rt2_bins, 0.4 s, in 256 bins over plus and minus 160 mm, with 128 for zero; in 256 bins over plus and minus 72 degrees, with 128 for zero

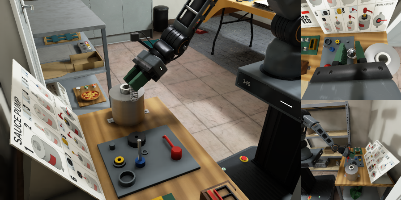R 624 -108 197, 84 5 -54, 5 -100 0, 25. Camera 911 534 577, -40 -74 -54, -87 49 -2

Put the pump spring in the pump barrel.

0 117 64 138 128 128 113 202
